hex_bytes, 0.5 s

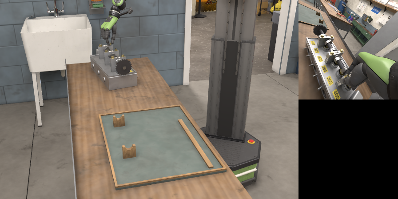R -221 543 1887, 0 100 -1, -60 -1 -80, 5, tips 17 34 125, 15 62 126, 7 45 70, -11 41 61. Base. Camera 1562, -1 43 90, 100 1 0

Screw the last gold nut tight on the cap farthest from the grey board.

800800800800800800FF276B86180188D7A17FC800800800800800800800800800
